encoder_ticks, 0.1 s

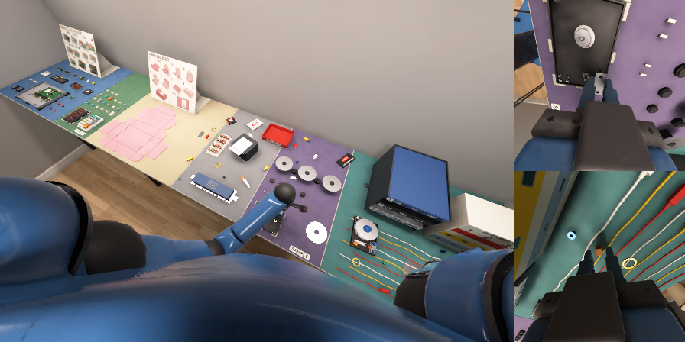R joints 73 39 48 0 -87 -11, 246 -764 38, 0 0 -100, -89 -46 0, 25. L joints -44 6 100 0 -106 114, 362 -54 45, 1 0 -100, 94 -34 1, 19. Torso joints 730. Base. Camera 98 9 821, 52 7 -85, 14 -99 0
2880,2493,2592,2049,1059,1928,25,1549,2113,3188,2046,847,3346,19,730,0,0,2048

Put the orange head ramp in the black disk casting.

2879,2497,2578,2049,1070,1929,25,1549,2113,3185,2046,850,3346,11,730,0,0,2048
